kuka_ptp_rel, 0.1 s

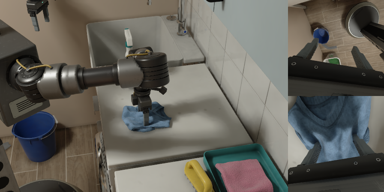R joints 104 48 -120 117 -68 0 3, 452 -336 20, 0 1 -100, -45 -89 -1, 83. L joints 149 39 -119 136 -65 38 127, 359 259 272, 0 0 -100, -84 -55 0, 88. Torso joints 704. Base. Camera -286 -1206 995, 52 60 -61, 74 -67 -3

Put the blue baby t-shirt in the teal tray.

R: PTP_REL {A1 0.16, A2 0.63, A3 -0.30, A4 -1.35, A5 0.04, A6 0.33, A7 -4.58}
R: GRIP(83.4)
L: PTP_REL {A1 0.03, A2 -0.03, A3 0.05, A4 0.05, A5 0.03, A6 0.02, A7 0.10}
